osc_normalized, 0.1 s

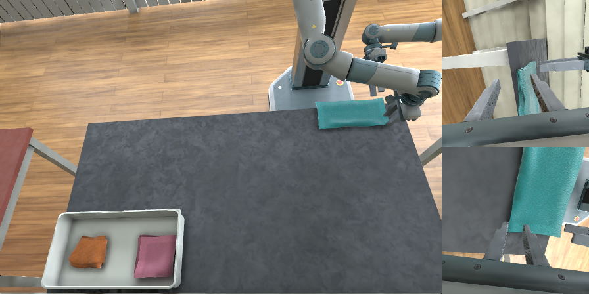R 571 120 43, -14 -1 -99, -99 0 14, 31. L 409 129 8, 93 0 -37, 37 0 93, 65. Base. Camera 1169 -432 1056, -45 -10 -89, 1 99 -12

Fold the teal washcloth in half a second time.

[-0.001, -0.003, -0.031, 0.000, 0.000, 0.000, 0.52, 0.048, -0.002, 0.002, 0.000, 0.000, 0.000, -0.01, 0.000, 0.000, 0.000]
